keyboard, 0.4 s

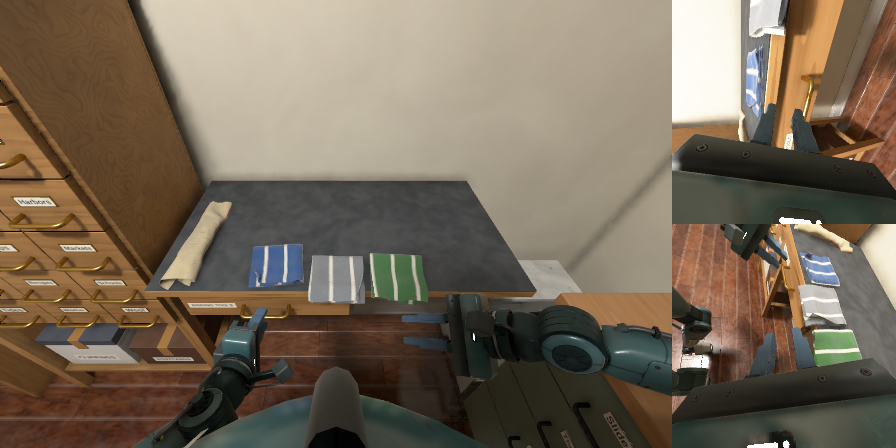R 129 446 224, -74 57 34, -1 -52 85, 24. L -156 529 287, 8 39 92, -7 92 -39, 24. Base. Head 0 42. Camera 1379, 0 67 74, 100 0 0

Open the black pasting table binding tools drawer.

L> a9 f22 s13 k5 q4 l2
